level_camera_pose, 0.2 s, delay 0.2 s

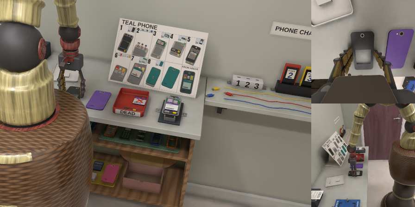R -287 811 1324, 0 100 0, 99 0 -16, 72. Base. Camera 831, 5 53 84, 100 -9 0
R428703581500600500599500484072 B500500500

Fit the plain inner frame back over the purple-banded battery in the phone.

R429700581500600500599500484062
